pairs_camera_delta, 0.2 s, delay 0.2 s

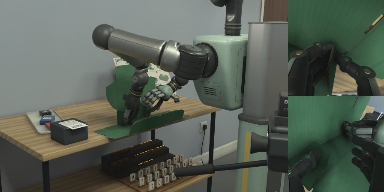R 28 52 1878, -73 61 -29, -17 -58 -80, 60, tips 0 -40 145, 23 38 147, 0 38 147, -23 38 146. L -83 121 1783, -29 86 42, -37 31 -88, 0, tips 0 5 143, 23 -12 145, 0 -10 146, -23 -8 147. Base. Camera 1302, 1 -97 -22

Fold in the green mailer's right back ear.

R: position x=+2 y=-1 z=+9 rotation rx=+0.3 ry=+0.0 rz=+0.0 grip=-1 thumb thumb_x=+0 thumb_y=+2 thumb_z=+0 index index_x=+0 index_y=+0 index_z=+0 middle middle_x=+0 middle_y=+0 middle_z=+0 ring ring_x=+0 ring_y=-1 ring_z=+0 | L: position x=+1 y=+14 z=-1 rotation rx=-1.1 ry=+0.1 rz=-0.1 thumb thumb_x=+0 thumb_y=-15 thumb_z=-8 index index_x=+0 index_y=+0 index_z=+2 middle middle_x=+0 middle_y=+13 middle_z=-5 ring ring_x=+0 ring_y=+13 ring_z=-6 | base forward=+0 left=+0 turn_left=+0.0
